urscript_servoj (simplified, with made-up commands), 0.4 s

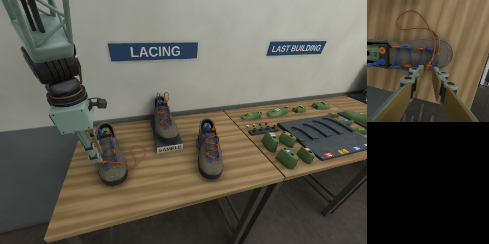R joints -25 43 95 -6 38 116, 810 346 133, 10 -3 -99, -99 -7 -10, 24. Torso joints 162. Camera 305 176 585, 79 -25 -56, -28 -96 3
servoj([-0.4430, 0.7496, 1.6498, -0.1053, 0.6663, 2.0221])
rq_move(220)
set_torso([0.162])

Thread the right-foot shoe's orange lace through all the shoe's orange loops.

servoj([-0.4404, 0.7738, 1.6664, -0.0589, 0.6017, 1.9267])
